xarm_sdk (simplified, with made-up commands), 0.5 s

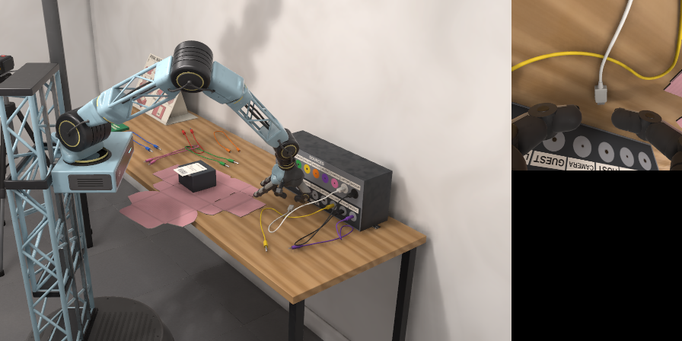R 762 92 60, 12 35 -93, -90 42 4, 30, tips 0 -28 158, 30 124 157, 0 25 160, -30 122 159. Base. Camera 611 -1929 1112, 1 91 -42, 100 -1 0
arm.set_servo_cartesian([761.7, 92.4, 60.0, 177.4, 21.6, -116.1])
arm.set_gripper_position(167)
arm.move_thumb(0.0, -27.7, 157.9)
arm.move_index(30.3, 124.3, 157.4)
arm.move_middle(0.0, 25.5, 160.2)
arm.move_ring(-30.3, 122.5, 159.1)
base.move(0.0, 0.0, 0.0)

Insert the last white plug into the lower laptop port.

arm.set_servo_cartesian([755.6, 99.5, 57.8, 176.5, 21.8, -112.1])
arm.set_gripper_position(152)
arm.move_thumb(0.0, -26.8, 157.9)
arm.move_index(30.3, 124.8, 157.1)
arm.move_middle(0.0, 24.2, 160.2)
arm.move_ring(-30.3, 125.1, 156.9)
